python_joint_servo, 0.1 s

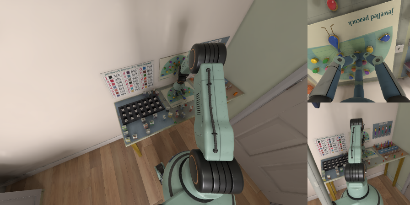R joints 26 48 86 5 40 -76, 497 -257 834, 0 0 -100, 69 72 0, 0, tips 0 -6 147, 6 4 147, -6 4 147. Torso joints 290. Base. Camera 38 179 1532, 54 -25 -81, -42 -91 0
arm.servo_j([0.461, 0.839, 1.495, 0.087, 0.701, -1.331])
arm.gripper.move(0.000)
arm.move_thumb(0.000, -0.006, 0.147)
arm.move_index(0.006, 0.004, 0.147)
arm.move_middle(-0.006, 0.004, 0.147)
torso.move(0.290)
base.move(0.000, 0.000, 0.000)

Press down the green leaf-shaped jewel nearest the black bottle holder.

arm.servo_j([0.465, 0.840, 1.464, 0.086, 0.730, -1.332])
arm.move_thumb(0.000, 0.002, 0.143)
arm.move_index(-0.004, -0.003, 0.141)
arm.move_middle(0.003, -0.002, 0.142)
